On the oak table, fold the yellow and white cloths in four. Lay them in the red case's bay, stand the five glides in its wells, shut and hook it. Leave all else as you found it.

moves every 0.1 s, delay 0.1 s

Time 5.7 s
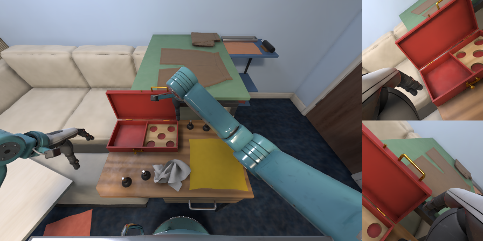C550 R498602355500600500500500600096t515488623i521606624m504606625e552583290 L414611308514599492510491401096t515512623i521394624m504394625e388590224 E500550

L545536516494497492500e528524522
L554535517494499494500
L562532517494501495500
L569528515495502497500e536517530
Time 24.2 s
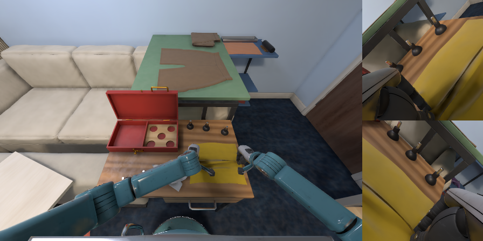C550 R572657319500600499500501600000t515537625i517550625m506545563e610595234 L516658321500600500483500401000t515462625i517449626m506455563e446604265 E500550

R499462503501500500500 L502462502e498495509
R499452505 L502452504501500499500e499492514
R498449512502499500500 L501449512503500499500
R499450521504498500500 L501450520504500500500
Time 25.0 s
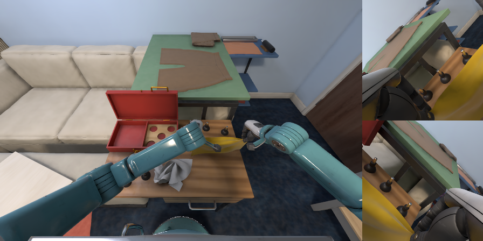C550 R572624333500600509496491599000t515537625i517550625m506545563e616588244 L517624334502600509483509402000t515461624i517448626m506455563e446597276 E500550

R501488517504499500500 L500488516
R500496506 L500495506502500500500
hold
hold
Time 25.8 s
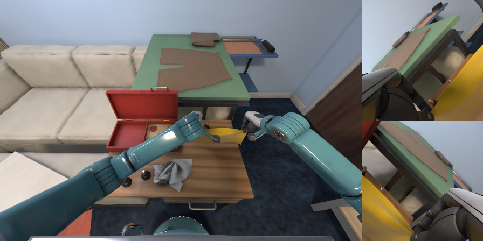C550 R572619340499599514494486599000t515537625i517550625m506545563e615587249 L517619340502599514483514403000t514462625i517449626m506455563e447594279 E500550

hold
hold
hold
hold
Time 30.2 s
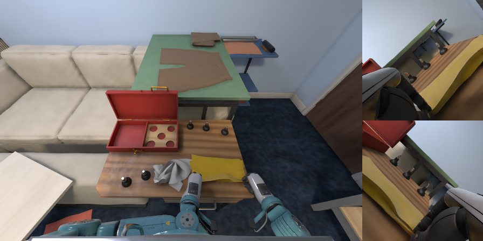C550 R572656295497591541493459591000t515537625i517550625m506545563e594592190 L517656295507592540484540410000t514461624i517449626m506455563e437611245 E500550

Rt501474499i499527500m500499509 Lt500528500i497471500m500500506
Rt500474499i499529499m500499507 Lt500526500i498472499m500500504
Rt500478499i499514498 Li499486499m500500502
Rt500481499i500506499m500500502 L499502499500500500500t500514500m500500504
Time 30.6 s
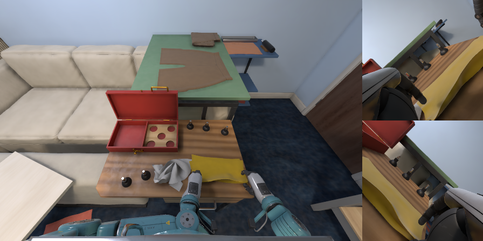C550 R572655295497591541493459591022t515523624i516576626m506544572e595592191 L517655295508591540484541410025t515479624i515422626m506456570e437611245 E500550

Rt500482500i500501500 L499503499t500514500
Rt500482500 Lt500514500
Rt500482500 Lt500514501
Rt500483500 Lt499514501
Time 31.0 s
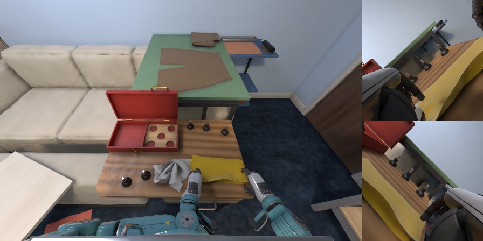C550 R572655296497591541493459591032t516515623i515582625m506543574e595592191 L517655295508591540484541410032t515484623i515417626m506456574e437611245 E500550

Lt499514501
R500501498499499500500 L500501499499501501500t499515500
R499494498498497499500 L502493500499503502500t500516500
R496489500498493498500t499487500 L504489504498507503500
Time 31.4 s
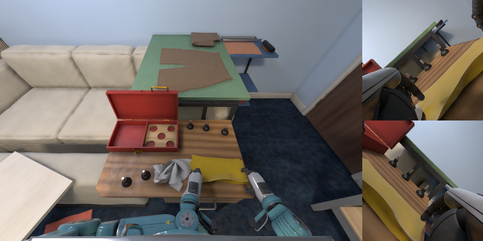C550 R572654296497591541493459591037t516511623i515582625m506544574e596592191 L517654295508592539483540410035t515487624i515417626m506456574e437611245 E500550

R491487503497487497500t499496501 L508488509498512504500t500503500
R488490504496483496500t500508501 L511490511497516505500t500492500
R487494503495481496500t500512501 L513494512496518505500t500490500
R487496503495481495500 L513496512496518506500t500491500e497489529
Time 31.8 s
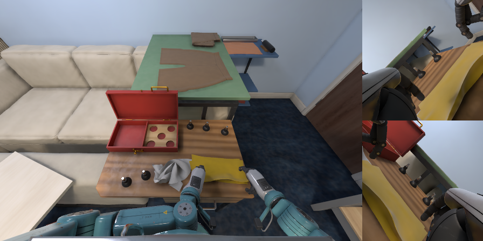C550 R568650296494593536476464590048t515500624i515582625m506544574e610586199 L520650298508593535468536412046t515497624i515417626m506456574e435609251 E500550

R487497503496481495500t500506500 L513497512497518506500e499487530
R487498503496481495500 L513497512498518506500t500498500e500487529
R488498502496481494500 L513498512498518506500e502486528
R488498502497481494500 L513498512498518506500e503485529
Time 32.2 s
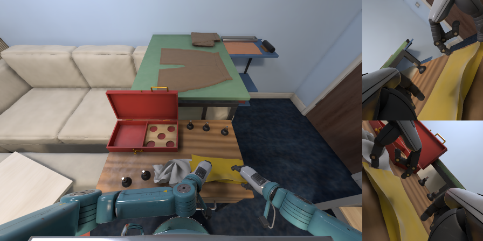C550 R562649297493596528450472582037t515511624i515582625m506544574e623578216 L526649303508595529443528423037t515489624i515417626m506456574e434605263 E500550

R487498503498481494500 L513498511498518507500
R487498503498481494500 L512498511499518507500
R487497503498481494500 L513498511500518507500
R488498502499480494500 L513498511500518506500
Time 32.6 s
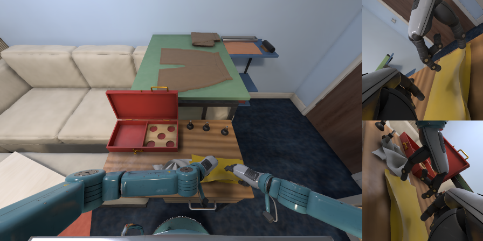C550 R557648298495597523428481566037t515511624i515582625m506544574e628572232 L531648307505597525423520440037t515489624i515417626m506456574e437598274 E500550

R488498502499480494500 L513498511500518506500
R487498502500481494500 L512498511501518506500
R486498502500481493500 L512498511502518507500
R486499502501481493500 L512498510502518507500
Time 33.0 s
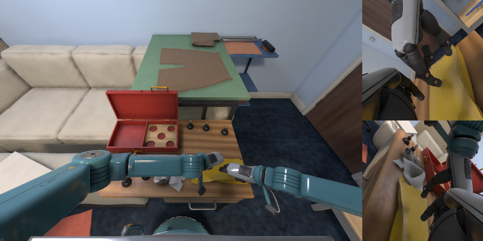C550 R552647298498598522411489544037t515511624i515582625m506544574e629568245 L536648312503597526408513462037t515489624i515417626m506456574e441590284 E500550

R487499502501481494500 L512500510502518506500e519472520
R487502501501481494500 L512503510502517505500e519476515
R489505502502483495500 L511505510503516505500e519485508
R491511501502486496500 L509510507502513504500e517497500
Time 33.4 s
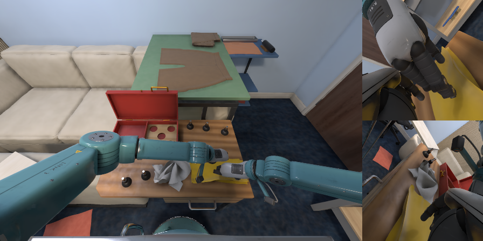C550 R547648299501597523402497518037t515511624i515582625m506544574e626567256 L541648316501596529401505488037t515489624i515417626m506456574e449579292 E500550

R494517501501491497500 L506516505502509503500e514506493
R496517500501495498500 L503516502501505501500e509509492
L501509501
R499502500500499500500
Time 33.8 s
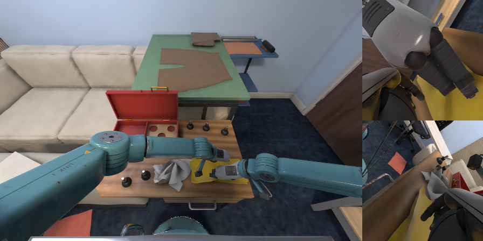C550 R544653300502597526400501503037t515511624i515582625m506544574e622569261 L544653319501595531400500502037t515489624i515417626m506456574e455580291 E500550

R500500500
hold
L500502500
R501506499 L500507499500500501500e502507495
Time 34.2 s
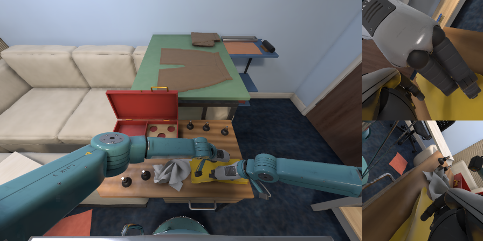C550 R544654300502597526400501502037t515511624i515582625m506544574e622570261 L544654319501595531400501502037t515489624i515417626m506456574e455580290 E500550

R501511499 L500512499e504512490
R500512500 L500512499e504511490
R500508500 L500508500e503508493
R500505500 L500505500
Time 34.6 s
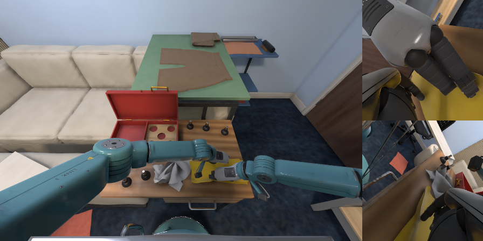C550 R544657299502597526400501502037t515511624i515582625m506544574e621571262 L544658319500595531400500502037t515489624i515417626m506456574e456584287 E500550

Li501500500
hold
Lt501499500
Li501499500
Rt500504500i500495500 Lt501495500i501505500
hold
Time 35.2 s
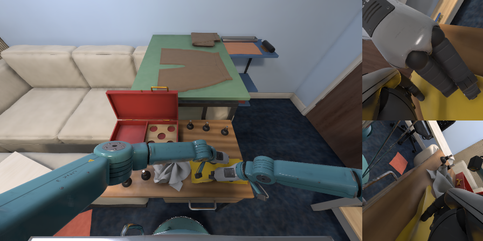C550 R544658300501597526400501502037t515511624i515582625m506544574e621571262 L545658319501595531400500502037t515490624i515418625m506456574e457585287 E500550

R501503500500500500500 Le500504496
Rt501504500i501495500 Lt501495500i501505500
Rt501504500i501495500 Li500505500
Rt501504500i501495500 Lt501496500
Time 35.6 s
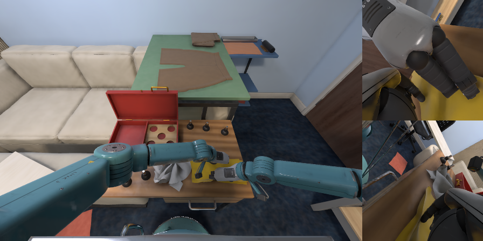C550 R544658300501596526400500502032t514514624i515579625m506544574e621571262 L545658319501595531400500502032t514486624i515421625m506456574e456586286 E500550

Rt501504500 Lt501496500i501505500
Rt501504500i501495500 Lt501496500i501505500
Rt501504500i500495500 Lt501496500i501505500
Rt501504500 Lt501496500i501505500
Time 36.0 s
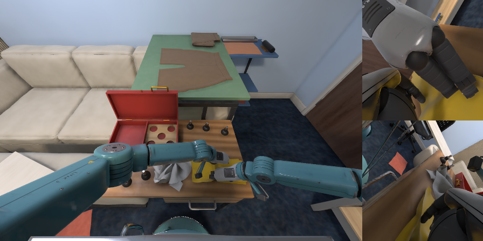C550 R544658300501596526400500502029t514517624i515577625m506544574e621571262 L545658319501595531400501502028t514483624i515424625m506456574e457586286 E500550

Rt501504500i500495500 Lt501496500i501505500
Rt501504500i501495500 Lt501496500i501505500
Rt501504500i501495500 Lt501496500i500506500
Rt501504500i501494500 Lt501496500
Rt501504500 Lt501496500i501506500
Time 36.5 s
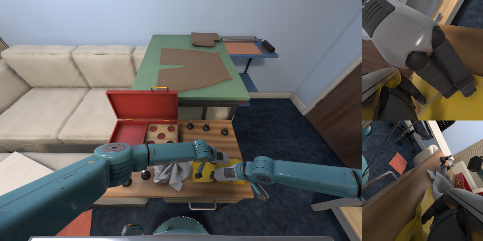C550 R544658300501596526400500502024t514520624i515574625m506543574e621571262 L545658319501595531400501502023t514480624i515428626m506456574e456586286 E500550

Rt501504500i501494500 Lt501496500i501507500
Rt500504500i500494500 Lt501495500
Rt500504500i500493500 Li501507500
Rt500505500i500493500 Lt501495500i501508499
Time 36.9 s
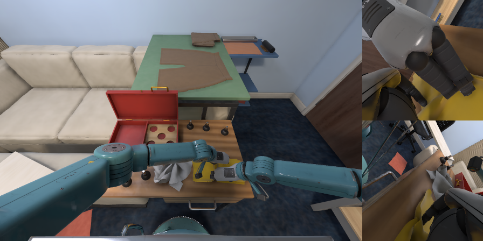C550 R544658300501596526400500502020t514523624i515572626m506543574e621571262 L545658319501595531400501502017t515476624i515432626m506456574e456586286 E500550

Rt501505500i501491499 Lt501495500i501508499
Rt501505500i501491499 Li501508499
Rt501505500i501491499 Lt501495500
Rt501505500i501493500 Lt501495500i501505500
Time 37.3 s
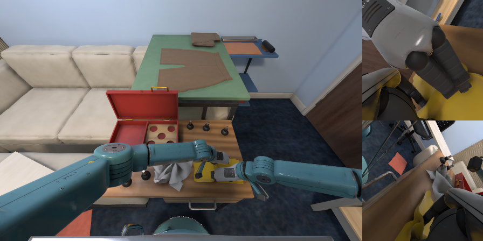C550 R544658300501596526400500502012t514527625i515566626m506543574e621571262 L545658319501595531400501502010t515472625i515438625m506456574e456586286 E500550

Rt501505500i501493500 Lt501495500i501505500
Rt500505500i501492500 Lt501495500i501505500
Rt500506500i501491499 Lt501495500i501506500
Rt500506500i501490499 Lt500495500i501507500
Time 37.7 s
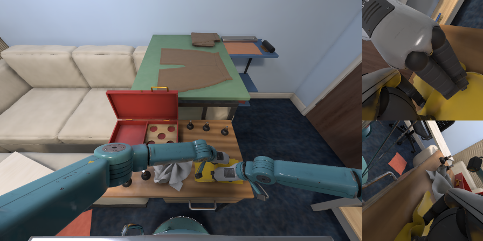C550 R544658300500596526400500502006t515532625i515562627m506543574e621571262 L545658319501595531400501502003t515467625i516442626m506456574e457586286 E500550

Rt500506499i501489498 Lt500494500i501507499
Rt500506499i501490498 Lt500494500i501509498
Rt500506500i501490498 L497504501t500494500i501504499e499504497
R502503499i501492498 Lt500492499
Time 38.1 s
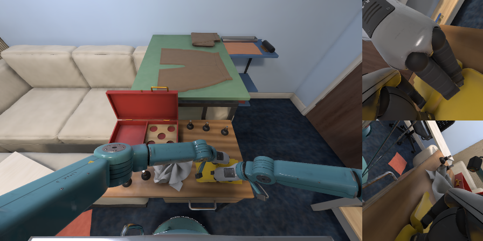C550 R544658300500596526400500502000t514537625i516555627m506543574e621571262 L545658319501595531400501502000t515463625i516445626m506456574e457586286 E500550

Rt501503500i501496499 Lt500493498i501508498
Rt502510497i502489497m500500499 Lt501486495i502515495m500500498
Rt502517494i503482493m500500497 Lt502480492i504522492m500500497
Rt503522491i504476490 Lt502478491i504523490
Rm500500497 Lm500500497
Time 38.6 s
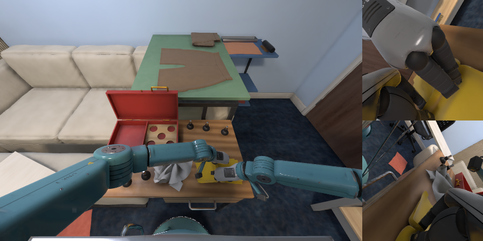C550 R544657300501596526400500502000t514537625i516553626m506544573e621571262 L545657319501595531400500502000t515462625i516446626m506456572e456586285 E500550

Rm500500497 Lm500500497
Rm500500497 Lm500500497
Rm500500497 Lm500500497
R501498499m500500497 L498499500m500500497
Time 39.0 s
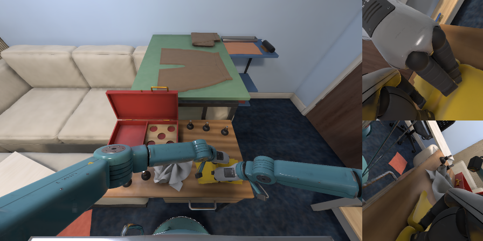C550 R544657300501596526400500502000t515537625i517552626m506544569e621571262 L545657319501595531400501502000t516461625i517446626m506456569e456586285 E500550

R501487500m500500497 L499488500m500500497
R499472503500500501500m500500497 L500472503m500500497
R497458507m500500497 L499457505m500500497
R495450510 L496450509m500499498
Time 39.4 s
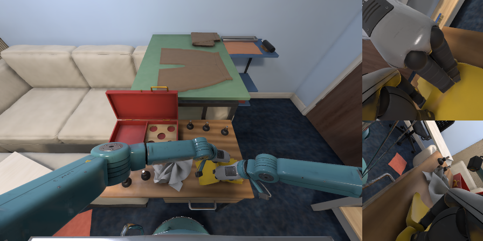C550 R544652300501597526400500502000t515537625i517552626m506544566e623569261 L544652319501595531400500502000t516461625i517446626m506456565e454585287 E500550

R493446514m500501498 L493447513500499500500
R491447517 L490447516m500499499
R488448520500499500500 L487448519
R481454523499499501500e492485523 L481454523499499501500
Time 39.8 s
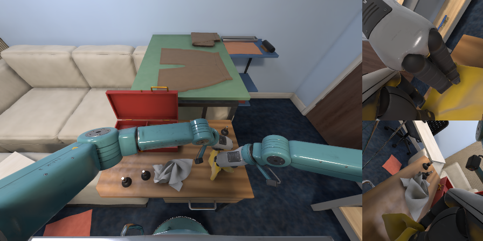C550 R541630305501596526400500502000t515537625i517552626m506544563e625560263 L542630324500595532400500501000t516461625i517446626m506455563e448576294 E500550

R473463528499499502500 L472463527
R466474532500499503500 L465474531500499502500
R460485534500500503500 L460485534500500502500
R460493532500500503500 L460492532500500502500e475487504
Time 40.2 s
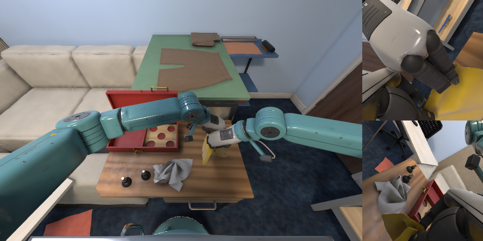C550 R531614317498597526400498501000t515537625i517552626m506545563e619557275 L531615335499595531400499500000t516461625i517446626m506455563e440567299 E500550

R464496528500500504500 L464496528
R474498520 L474498520500500501500
R487499510 L487500510
L497500503500500501500
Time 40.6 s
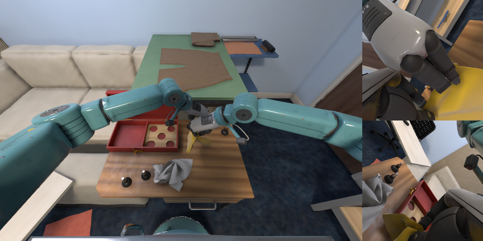C550 R516612328494597525400493501000t515537625i517552626m506545563e607560286 L516612346497595531400497500000t516461625i517446626m506455563e431563300 E500550

hold
hold
hold
hold
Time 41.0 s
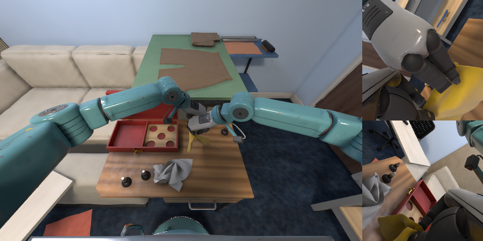C550 R515612329494597525400493501000t515537625i517552626m506545563e606560287 L515612347496595531400496500000t516461625i517446626m506455563e431563300 E500550

hold
hold
hold
hold
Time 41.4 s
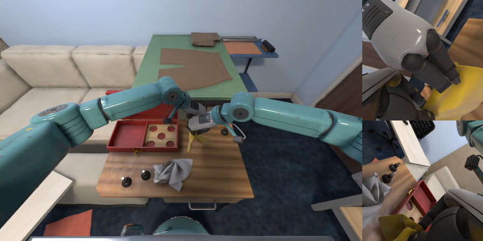C550 R515612329494596525400493501000t515537625i517552626m506545563e606560287 L515612347496595531400496500000t516461625i517446626m506455563e431563300 E500550

hold
hold
hold
hold
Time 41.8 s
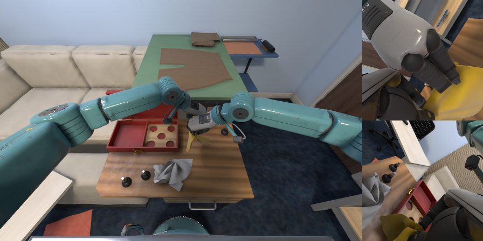C550 R515612329494596525400493501000t515537625i517552626m506545563e606560287 L515612347496595531400496500000t516461625i517446626m506455563e431563300 E500550

hold
hold
hold
hold
